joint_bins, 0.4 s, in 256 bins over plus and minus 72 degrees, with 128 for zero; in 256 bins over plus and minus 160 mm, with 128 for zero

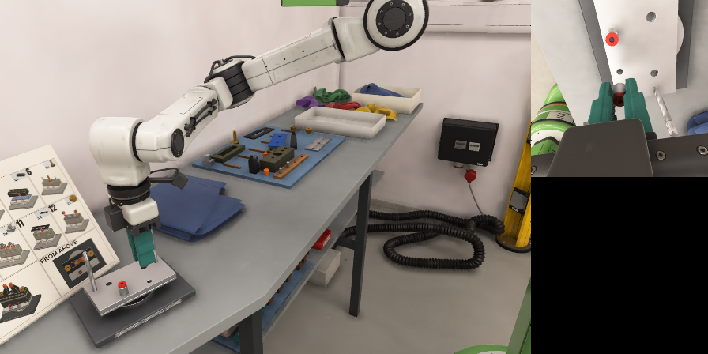R joints -9 69 -95 100 69 -89 39, 642 434 968, 0 -1 -100, 95 -32 0, 15. Torso joints 551. Base. Camera 139 822 1397, 47 -77 -42, -86 -51 -3

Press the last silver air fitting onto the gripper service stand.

128 127 126 127 127 131 128 0 127 128 128 128
